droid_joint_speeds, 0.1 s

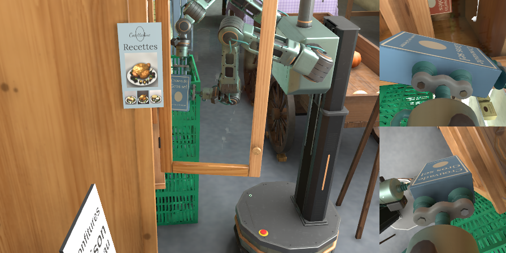R joints 129 10 52 89 36 -36 106, 581 -9 1096, 8 33 -94, 97 -25 -1, 0. L joints 115 -9 20 123 -16 98 -142, 546 33 1009, 97 -26 0, -10 -36 93, 0. Torso joints 702. Camera 716 1783 1827, -9 -87 -49, -100 9 1

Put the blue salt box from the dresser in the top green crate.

[-0.09, -0.03, -0.01, 0.00, -0.04, 0.09, 0.01, 1.00, 0.00, 0.00, 0.01, 0.00, 0.00, 0.00, -0.01, 1.00, 0.000]
